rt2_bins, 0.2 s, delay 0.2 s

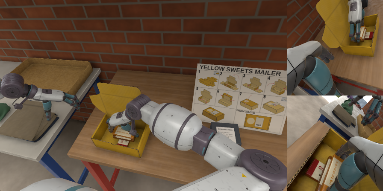R 562 -12 58, 11 2 -99, 1 100 2, 117, tips 21 -12 152, 30 126 155, 6 125 154. L 538 288 163, 0 0 -100, -70 71 0, 119, tips 22 16 151, 30 -131 153, 6 -132 154. Base. Camera 103 -375 835, 65 31 -69, 31 -94 -12

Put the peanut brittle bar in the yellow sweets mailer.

0 128 128 128 128 128 128 0 128 127 127 128 129 128 128 129 128 128 128 128 128 128 128 0 128 128 128 128 128 128 128 128 128 128 128 128
